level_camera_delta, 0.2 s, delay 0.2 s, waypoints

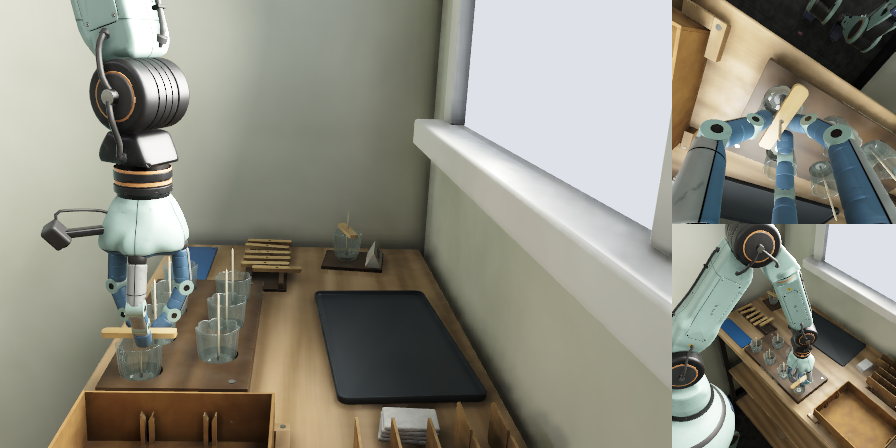R -195 317 716, 0 100 0, -5 0 100, 15, tips 0 -21 147, 10 7 148, -10 7 148. Base. Camera 390, 1 26 97, 100 -4 0

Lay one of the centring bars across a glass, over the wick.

R500500500500500500507t500497500i503501500m497501500 B499500500
